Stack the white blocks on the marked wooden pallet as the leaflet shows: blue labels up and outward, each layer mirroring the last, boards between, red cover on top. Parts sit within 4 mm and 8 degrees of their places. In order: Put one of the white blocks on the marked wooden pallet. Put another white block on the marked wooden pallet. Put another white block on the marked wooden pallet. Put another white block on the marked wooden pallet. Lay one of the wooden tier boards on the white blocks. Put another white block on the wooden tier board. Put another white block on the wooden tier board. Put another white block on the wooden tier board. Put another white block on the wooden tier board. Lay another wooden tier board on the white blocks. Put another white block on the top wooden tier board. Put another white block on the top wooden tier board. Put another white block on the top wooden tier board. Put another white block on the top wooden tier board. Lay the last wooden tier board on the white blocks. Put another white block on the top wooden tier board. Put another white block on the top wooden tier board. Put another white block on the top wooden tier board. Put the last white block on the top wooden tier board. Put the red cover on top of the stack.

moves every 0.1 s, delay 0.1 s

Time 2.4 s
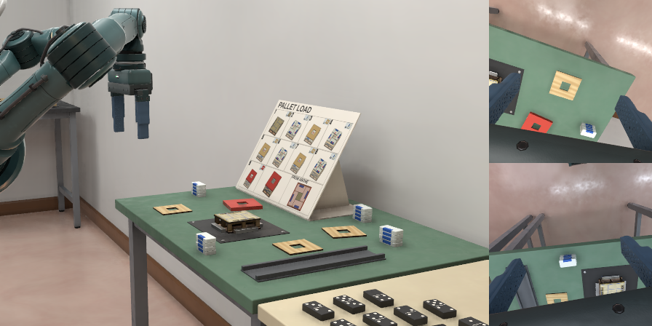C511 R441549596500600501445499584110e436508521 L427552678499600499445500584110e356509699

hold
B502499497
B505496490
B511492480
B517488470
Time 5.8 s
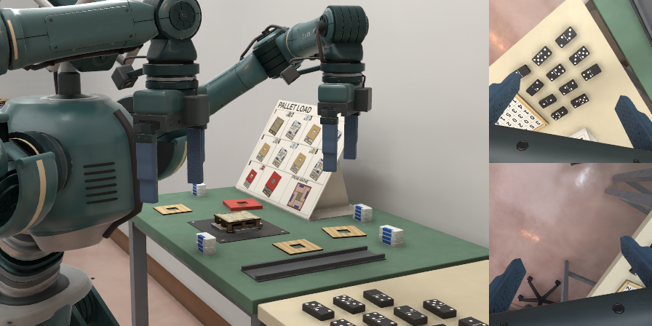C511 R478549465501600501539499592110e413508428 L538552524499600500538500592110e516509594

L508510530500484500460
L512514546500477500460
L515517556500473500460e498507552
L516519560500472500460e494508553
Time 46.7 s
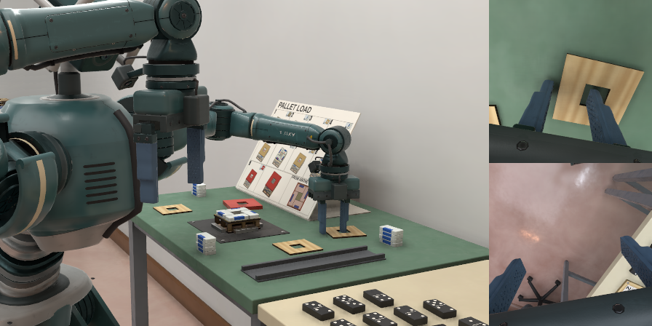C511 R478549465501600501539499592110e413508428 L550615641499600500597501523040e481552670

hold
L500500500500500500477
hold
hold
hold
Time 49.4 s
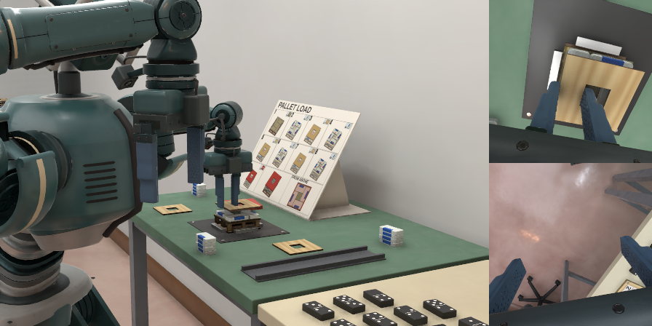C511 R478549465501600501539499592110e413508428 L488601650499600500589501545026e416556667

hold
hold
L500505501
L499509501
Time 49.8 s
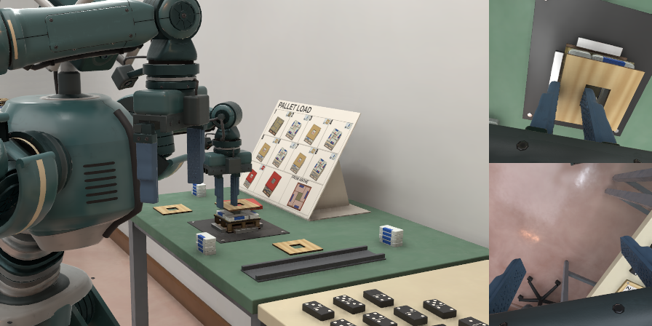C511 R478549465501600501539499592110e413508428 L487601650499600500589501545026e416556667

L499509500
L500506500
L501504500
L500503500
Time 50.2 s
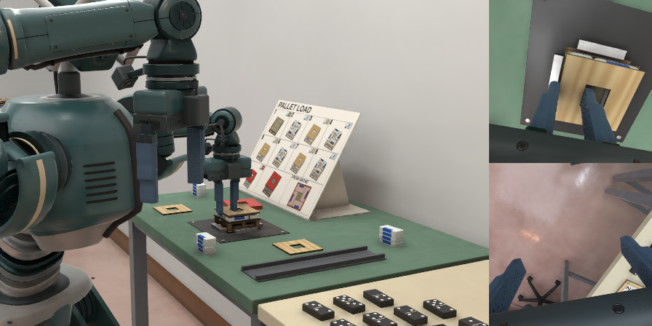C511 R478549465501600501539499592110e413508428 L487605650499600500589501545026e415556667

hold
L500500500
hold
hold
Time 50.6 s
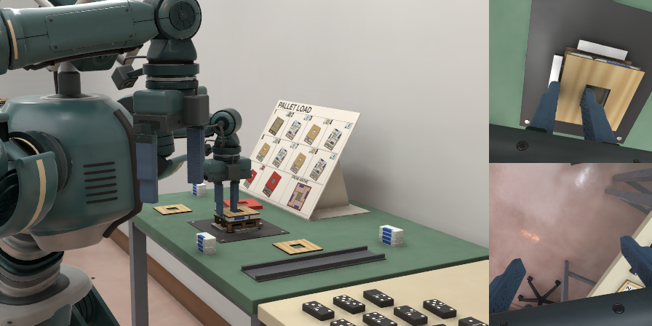C511 R478549465501600501539499592110e413508428 L487605650499600500589501545026e415556667

L500500500500500500514
hold
hold
hold
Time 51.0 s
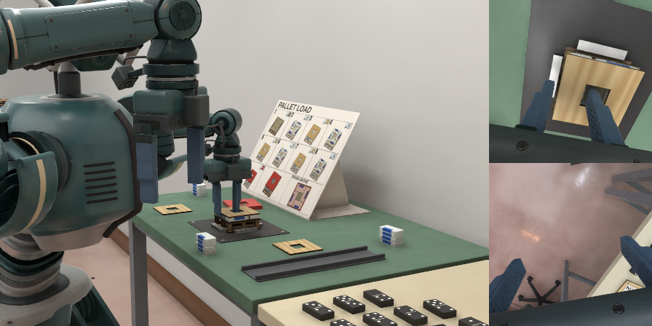C511 R478549465501600501539499592110e413508428 L487605650499600500589501545040e415556667

L500499500
L500494500
L501489500
L505487498
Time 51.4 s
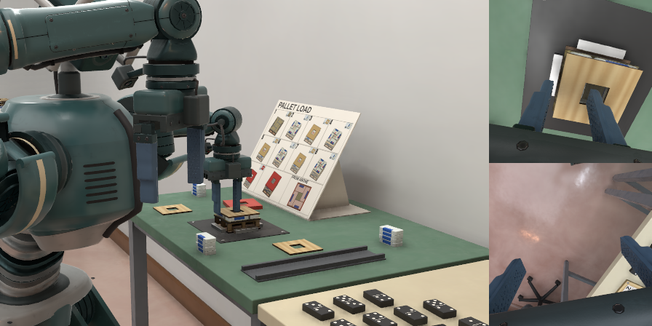C511 R478549465501600501539499592110e413508428 L487603650499600500589501545040e415556667

L513488496
L529490491500499500500e538498515
L545493486e557497519
L555496483500498500500e565495518
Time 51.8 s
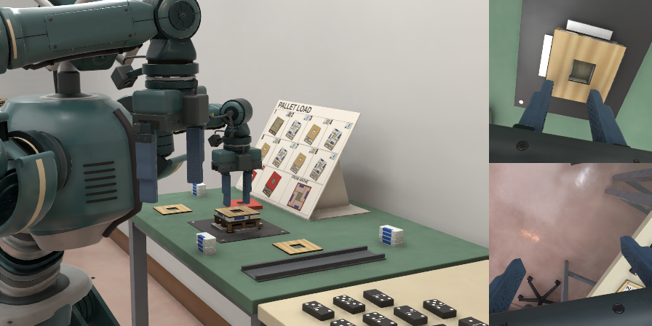C511 R478549465501600501539499592110e413508428 L496599647499600500589501546040e423555670

L558497482e570492511
L560497481e570495504
L560497481500499499500e566495498
L560498482500498499500e563496492
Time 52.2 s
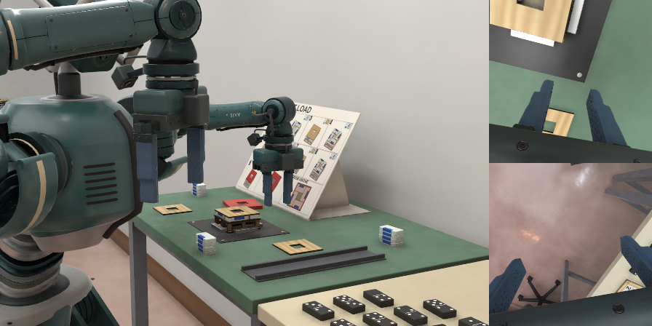C511 R478549465501600501539499592110e413508428 L523597639498600500588502548040e459552675

L560499482
L560500482500499499500
L560501482500499499500
L560501483500498499500
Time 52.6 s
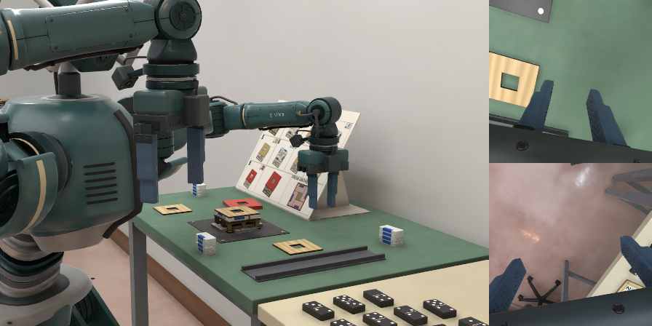C511 R478549465501600501539499592110e413508428 L545597633498600500587502549040e478551671

L560502483
L558502483500499499500
Re501500500 L552503485500499499500e541496465
L536502490
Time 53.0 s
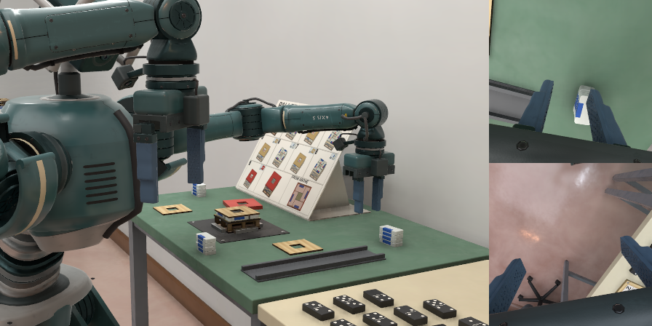C511 R478549465501600501539499592110e413508428 L570598626498600499586502551040e500551658

L521500496
L509500500
L504500501
hold
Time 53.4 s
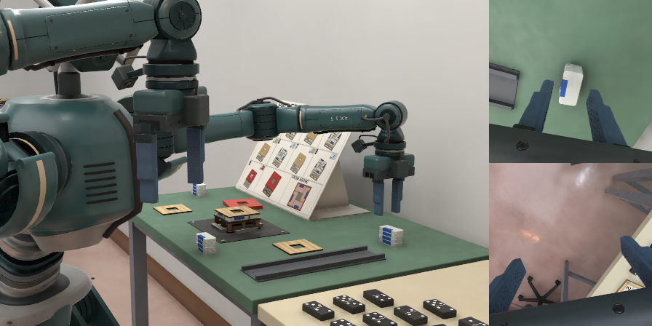C511 R478549465501600501539499592110e413508428 L578599624499600499586501552040e508549650

hold
hold
L500508501500498500500
L501515501500496500500
L501519501
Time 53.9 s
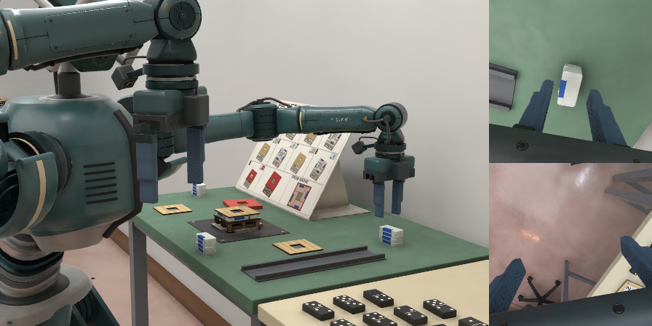C511 R478549465501600501539499592110e413508428 L578601624499600499585501553040e508550650

L501517500500498500500
L500513500
L500509500
hold
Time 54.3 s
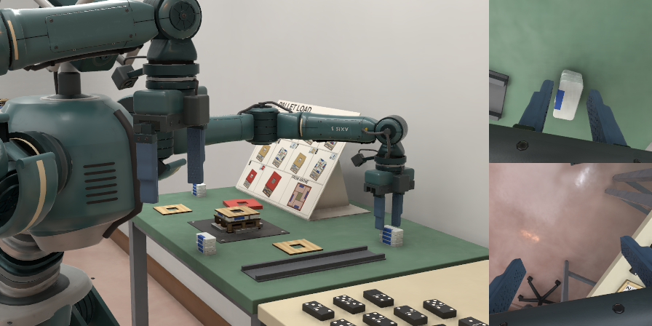C511 R478549465501600501539499592110e413508428 L578607624499600499583501555040e509552650

hold
L500500500
hold
L500500500500500500476
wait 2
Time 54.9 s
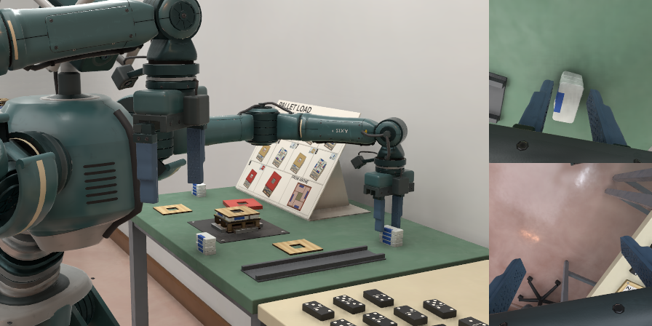C511 R478549465501600501539499592110e413508428 L578608624499600499583501555037e508552650

hold
hold
hold
L500499500
L500494500
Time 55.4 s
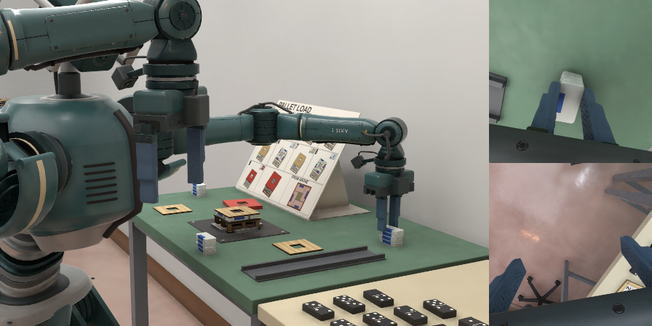C511 R478549465501600501539499592110e413508428 L578608624499600499583501555025e508552650

L499488500
L495486502
L487487504500501500500
L471489509
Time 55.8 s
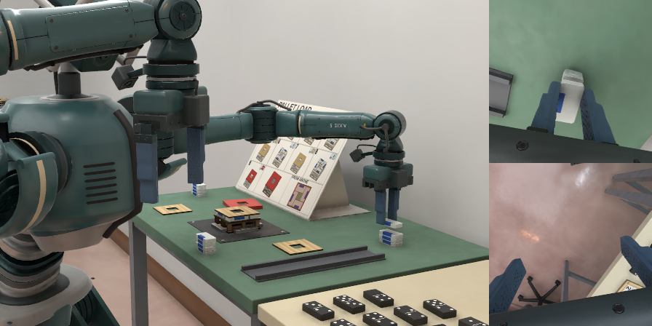C511 R478549465501600501539499592110e413508428 L577603624499600500583501555025e508551651

L456492513500502500500
L445494517
L440495518500502501500
L439495518500502501500
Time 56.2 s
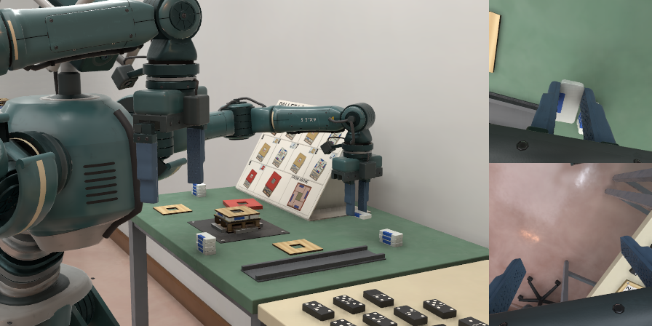C511 R478549465501600501539499592110e413508428 L558600630500600500585500553025e495551662

L439496517500502501500
L439497518499502501500e443501522
L438498518499502501500e440504517
L438498518500502501500e437506510
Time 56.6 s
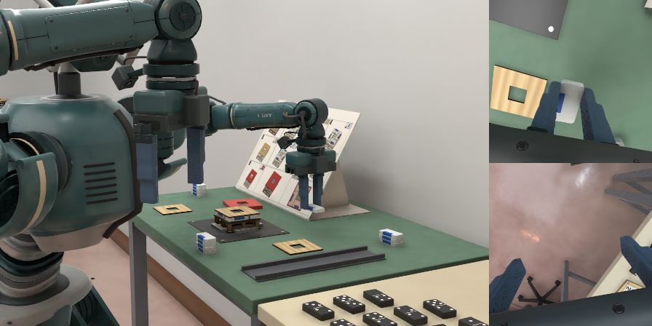C511 R478549465501600501539499592110e413508428 L533598637500600500586500551025e471550673

L438499518500503501500e435505505
L439500518e433505499
L439501518500502501500e429507493
L441501518500502501500e430506486
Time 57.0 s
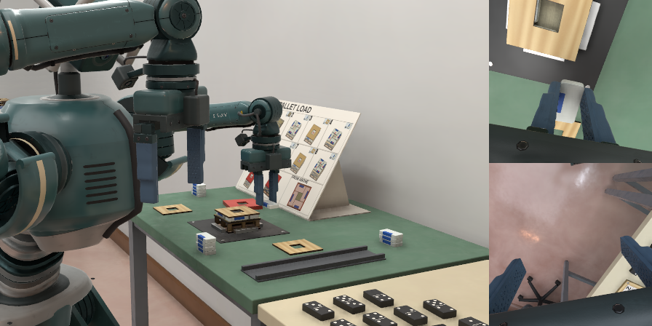C511 R478549465501600501539499592110e413508428 L508598644500600500588500548025e444553675

L447501516500502501500e437505481
L463501511500502501500e455505484
L479501506
L491500503
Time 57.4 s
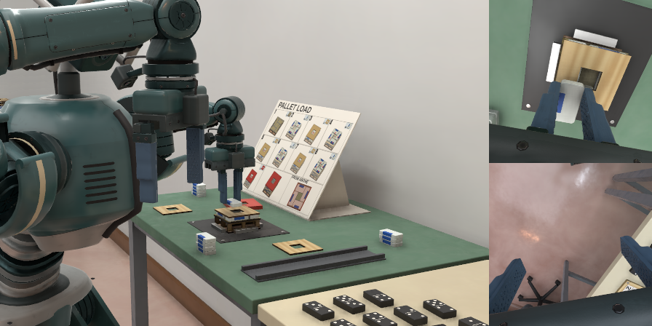C511 R478549465501600501539499592110e413508428 L489598649500600500589500546025e418555668

hold
hold
hold
L500506501
L500511502
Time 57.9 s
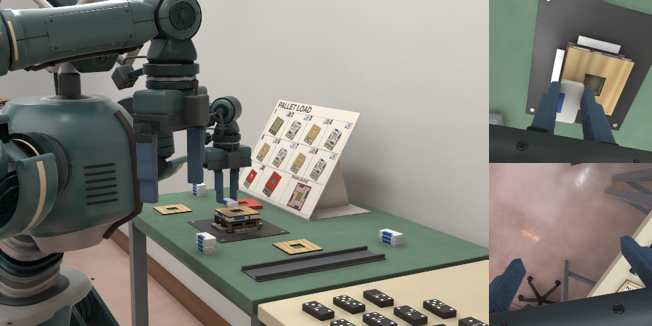C511 R478549465501600501539499592110e413508428 L487598650499600500589501545025e416556667

L500512502
L500510501
L500507500
L500505500
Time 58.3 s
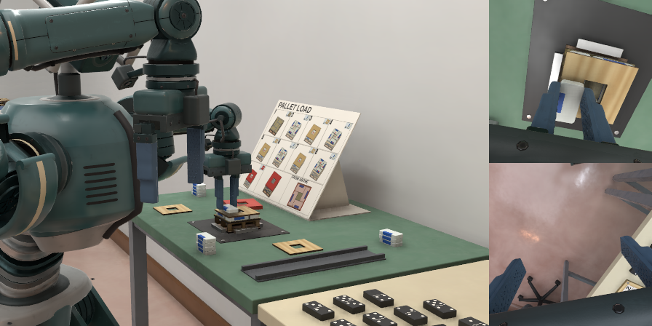C511 R478549465501600501539499592110e413508428 L487603650499600500589501545025e415556667

hold
hold
hold
L500500500500500500515
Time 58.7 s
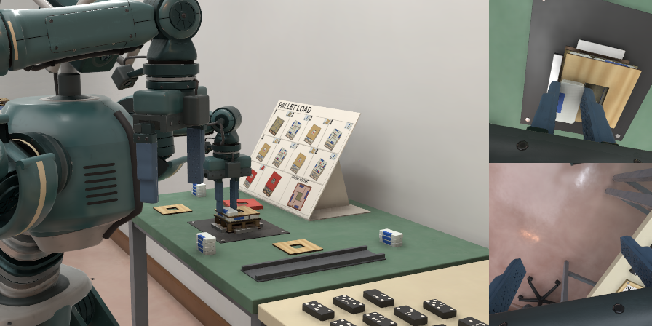C511 R478549465501600501539499592110e413508428 L487604650499600500589501545025e415556667

hold
hold
hold
L500497500
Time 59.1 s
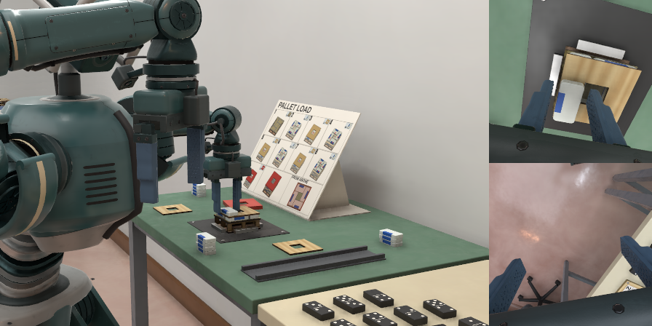C511 R478549465501600501539499592110e413508428 L487604650499600500589501545040e415556667

L500491500
L503487499e506501503
L508487497
L521490494500499500500
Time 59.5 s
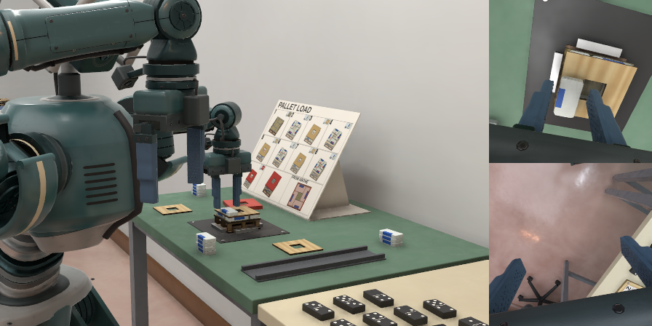C511 R478549465501600501539499592110e413509428 L488601650499600500589501545040e416556667

L538495489500498500500
L551499485500498500500e563494518
L557501482500498500500e569496514
L560501481500498500500e571494508
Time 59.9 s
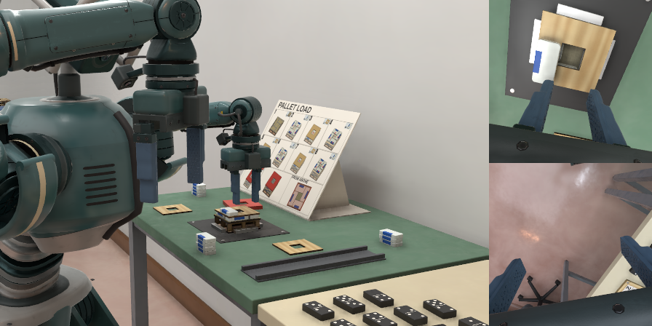C511 R478549465501600501539499592110e413508428 L502598646499600500588501547040e433553674

L560503481500498500500e567495501
L560503482500498499500e565497495
L561503482500498499500
L560504482500498499500
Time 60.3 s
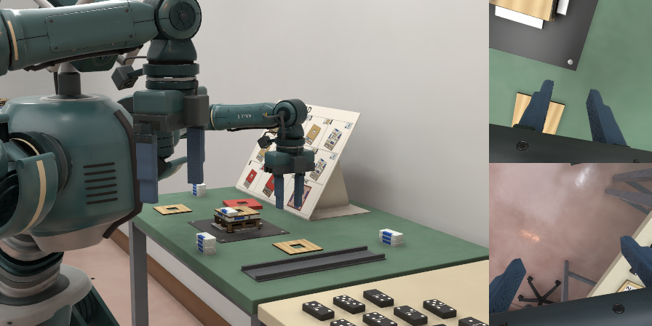C511 R478549465501600501539499592110e413508428 L527599639498600500587502550040e463551675

L560505482500498499500
L560505482500498499500
L560506482500498499500
L559507483500498499500e550500468
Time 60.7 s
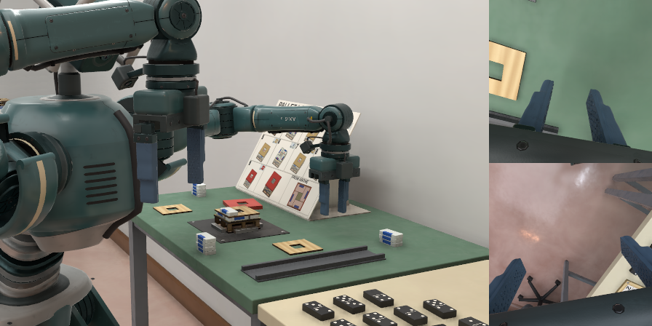C511 R478549465501600501539499592110e413508428 L552601631498600500585502552040e487551667

L556508484500498499500e545499465
L545506488500498499500e535499469
L529504492e522501479
L514501498e509501491
